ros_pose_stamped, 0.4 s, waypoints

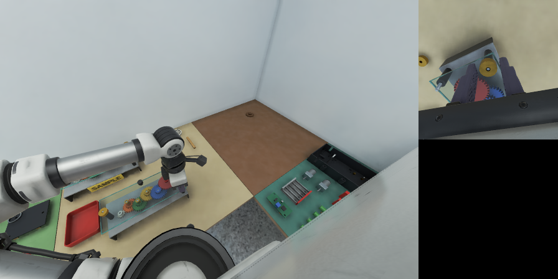R 513 -49 110, 0 0 -100, -99 12 0, 34. Base. Camera 243 -35 592, 64 -31 -71, -43 -90 0
pose: {position: {x: 0.5134, y: -0.0490, z: 0.1097}, orientation: {x: 0.665, y: -0.747, z: 0.000, w: 0.001}}
gripper: {position: 0.0340}
base: {forward: 0.0000, left: 0.0000, turn_left: 0.000}

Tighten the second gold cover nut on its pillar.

pose: {position: {x: 0.5131, y: -0.0491, z: 0.1099}, orientation: {x: 0.663, y: -0.748, z: 0.000, w: 0.001}}
gripper: {position: 0.0000}
base: {forward: 0.0001, left: 0.0000, turn_left: 0.000}
